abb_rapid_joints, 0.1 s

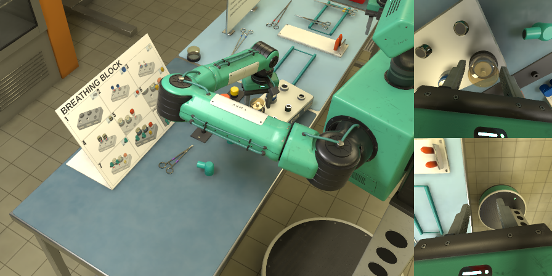R joints 102 107 -88 134 -83 103 -81, 304 -491 181, 0 0 -100, -95 -32 0, 49. L joints 97 18 -103 113 91 -78 55, 454 -5 77, 1 0 -100, 62 78 1, 62. Torso joints 627. Base. Camera -156 938 1158, 44 -50 -75, -75 -66 0
T_ROB_R: MoveAbsJ [102.5,107.5,-87.6,134.1,-82.6,102.6,-81.4], vmax, fine, tool0;
T_ROB_R: g_MoveTo 48.6;
T_ROB_L: MoveAbsJ [96.5,18.5,-103.1,113.2,90.9,-77.6,55.4], vmax, fine, tool0;
T_ROB_L: g_MoveTo 61.9;
Set_torso [626.9];
Set_base [0.0,0.0,0.0];

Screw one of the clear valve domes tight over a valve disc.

T_ROB_L: MoveAbsJ [96.5,18.4,-103.0,113.0,91.0,-77.7,55.3], vmax, fine, tool0;
T_ROB_L: g_MoveTo 41.9;
Set_base [0.2,0.2,0.0];
